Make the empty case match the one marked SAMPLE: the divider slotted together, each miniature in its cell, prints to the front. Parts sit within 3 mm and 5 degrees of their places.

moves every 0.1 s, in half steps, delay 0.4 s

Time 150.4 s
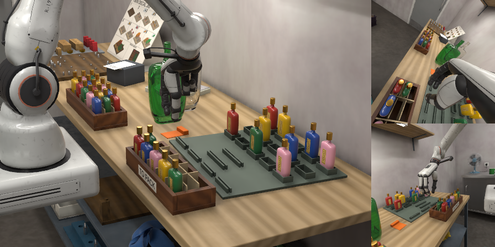C520 R492645671500600500478500598025t522543677i534590677m509589677r486558588l469557581e436516598

R600496546502506497500r500499502l501499501
R602494548502506497500
R600494546502506497500
R602492548502506497500
R598492547502506497500
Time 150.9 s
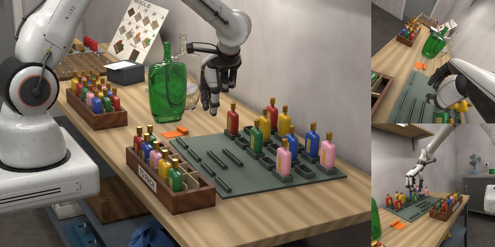C520 R519645684499600499483501599026t522543677i533590678m509589677r486558593l469556584e455527608

R588496542
R573498533502504497500
R549500522
R527502511
R510500503
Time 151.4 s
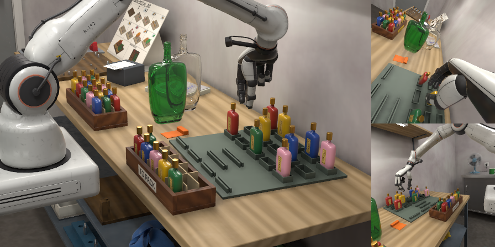C520 R544644696499600499487501599026t522543677i533590678m509589677r486557594l470556584e472546617

R503498500
hold
hold
hold
hold
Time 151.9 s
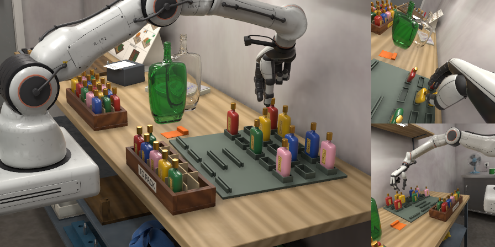C520 R559644703499600500489500599026t522543677i533590678m509589677r486557594l470556584e480560621

hold
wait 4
R498514499t500506500i500494500m500496501
R497532498
R497538498i500493499m500495500
R500530497t500505500i500493500m500494500
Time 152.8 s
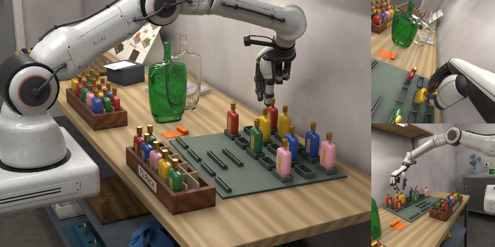C520 R559644704500600500490500599026t522543677i533590678m509589677r486557594l470556584e479560621

R500518497t499505500i500494500m500494500
R500508497i500495500m500494500
R498502499t500501499i500498499m500499499
Rt501506498i500497499m500498498r500500499l500500499
Rt501511497i499496499m499496498r500500496l500500496
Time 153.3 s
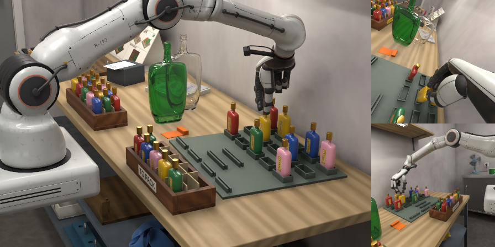C520 R559652703500600500489500599010t522550677i533581679m509583678r486557594l470555584e480562621

Rt501513496i499495498m499495498l501501496
Rr500500496l501501496
Ri499494498m500494498r500500496l501501496
R498496496r500501496
R495478496r500501496l500501497
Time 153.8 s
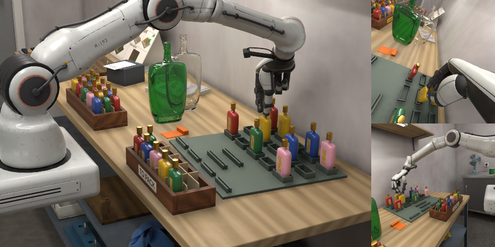C520 R559652704500600500490500599007t521552677i534578678m509581678r486557592l470556583e481563622

R489458494r500501496l500501497
R466452482501498498500
R437464467r500501496l500501497
R418474455500498500500
R407480447
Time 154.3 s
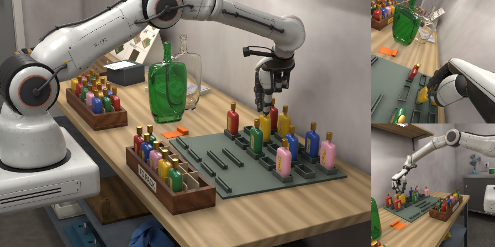C520 R558652703500600500490500599005t521553676i534577678m509581678r486557586l470557577e480562621

R403484439500496503500m500493497r499502499l500501499
R405484437500496503500
R406484436500496503500
R404484434500494503500t502511497r500502499
R404484434
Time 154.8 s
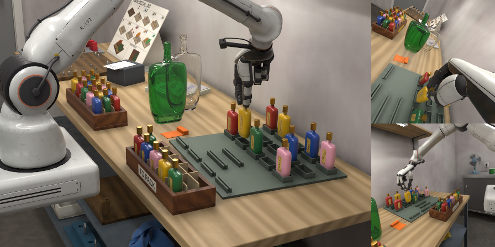C520 R539643693501600501488499599005t521553676i534577678m509581678r486558581l469559573e467539614

R407484434500496503500
R411482432500496503500
R411480429499496504500
R409480431499494504500
R409482431
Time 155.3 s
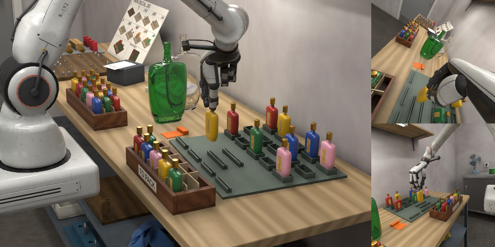C520 R514639676502600503485497599005t522553676i534577678m509580678r486561580l469560572e448521602

R417484434499496504500
R426486441
R444492455
R463498469498498503500
R482500484
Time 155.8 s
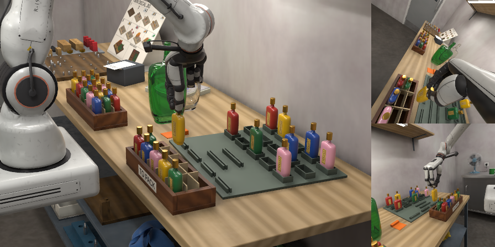C520 R490635657502600505482495598005t522553676i534577678m509580678r486561579l469560572e426512590

R495500494
hold
hold
hold
hold
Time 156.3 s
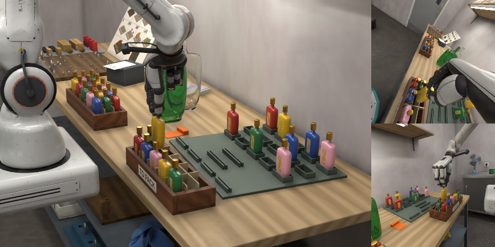C520 R479634648501600505481495598005t522553676i534577678m509580678r486561579l469560572e413510583

hold
hold
hold
hold
R500500500
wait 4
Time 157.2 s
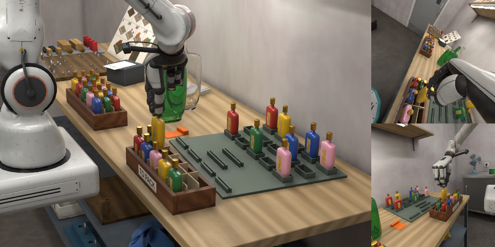C520 R479634648500600505480496598005t522553676i534577678m509580678r486561579l469560572e414510584

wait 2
R498510499498504499500
R498522499498506499500
R498534499
R498540499
R498546499
R500544497501500498500
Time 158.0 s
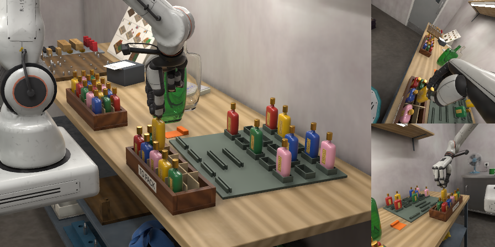C520 R479635648501600504482496598005t522553676i534577678m509580678r486561579l469560572e414510584

R500540497
R500532497
R498522499
R498514499
R498506499
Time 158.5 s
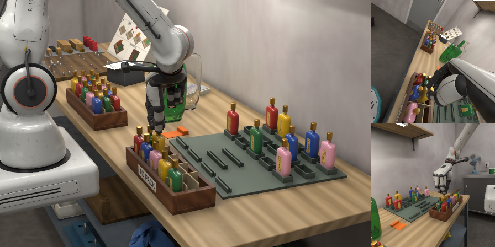C520 R479648648501600504483496598005t522553676i534577678m509580678r486561579l469560572e422511587

hold
hold
R498504499t501505499i499497499m500497499
R498506499t500499500i500499500m500499500
Ri500501500m500501500
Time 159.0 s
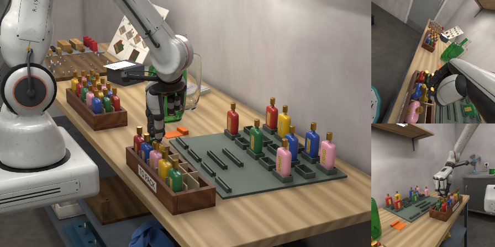C520 R479652648501600504483496598005t522553676i534577678m509580678r486561579l469560572e426512589

R500508497t500499500i500502500m500502500
Rt500499500i500503500m500503500
R500496500t500498500i500503500m500503500
R500476500t500491500i500509499m500509500r500497504l501497503
R504458505t500493500i500511500r500496505l500498504
R525460529t500496500i500508500m500505500r500497509l501497508
R550472560499502502500r500499506l500500505
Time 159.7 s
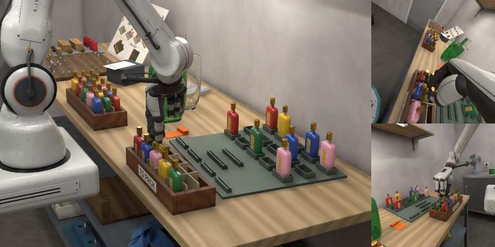C520 R479653648501600504483496598010t522550677i534579678m509582678r486561579l469560572e427512589

R567488581l501500503
R572498587498502499500m500499500r500500503l501500502
R573502586498504499500r500500503l501500502
R573500586r500500503l500500502
R571500585r500500503l500500502
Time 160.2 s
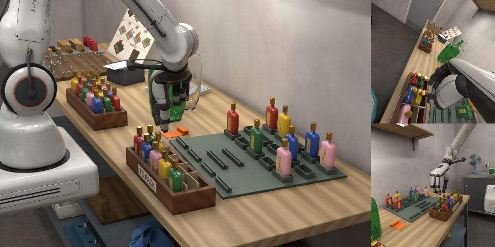C520 R484646655501600504484497599026t522543677i534590678m509590678r486557588l469556580e426512590

R574498587502504497500
R571496585501504498500l501499502
R573494586501504498500
R574494587
R571492585502504497500
